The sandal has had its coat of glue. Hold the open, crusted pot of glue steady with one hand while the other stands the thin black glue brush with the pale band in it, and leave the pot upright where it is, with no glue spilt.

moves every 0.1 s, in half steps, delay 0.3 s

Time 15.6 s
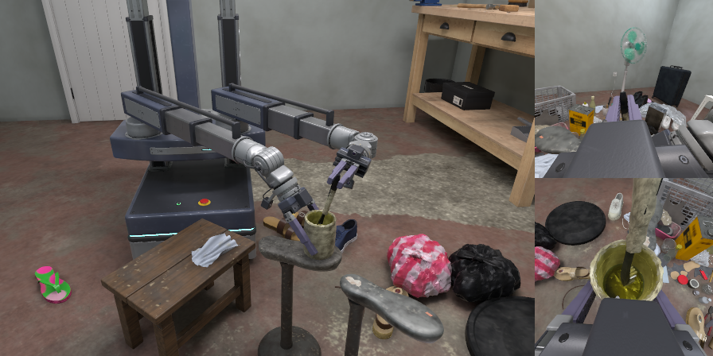C526 R533641446554575462442500419074e482594489 L534600438454508412413476543013e547594512

L495522494510500493500
L496512498
L497504497504500499500
L497500500
hold
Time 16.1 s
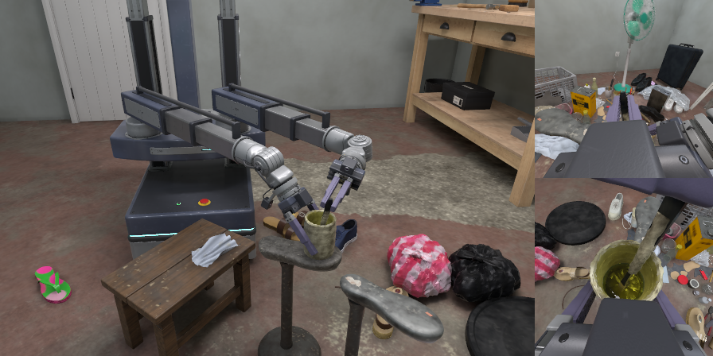C526 R533641446554575462442500419074e482594489 L532608435455522413411477540013e545594509

hold
hold
hold
hold
L499496501500500500533
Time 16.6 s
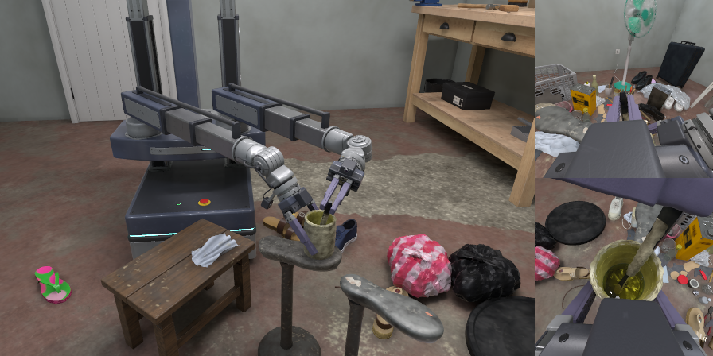C526 R533641446554575462442500419074e482594489 L532609435455522414411476540013e544594509

hold
hold
hold
hold
hold
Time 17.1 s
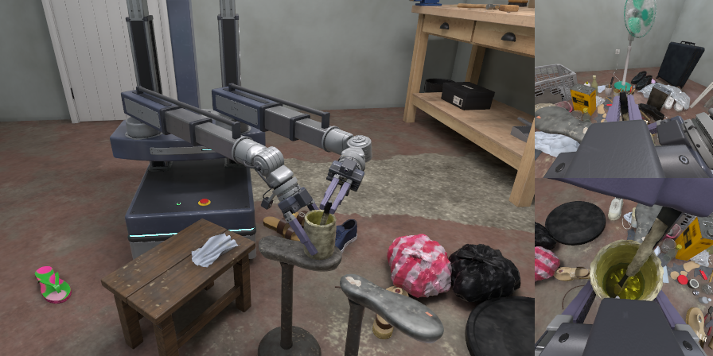C526 R533641446554575462442500419074e482594489 L532609435455522414411476540013e544594509

hold
hold
L500498503
L508498517
L517496536499500499534
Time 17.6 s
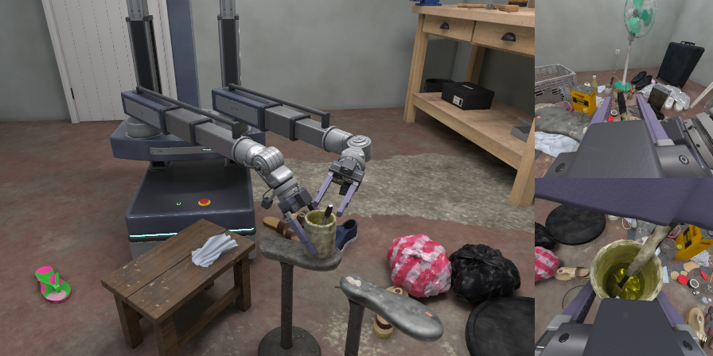C526 R533641446554575462442500419074e482594489 L532609435455522414411476540046e544594509

L530496559
L538496574
L541498584
R499496499500500500510 L539498581
L531498564
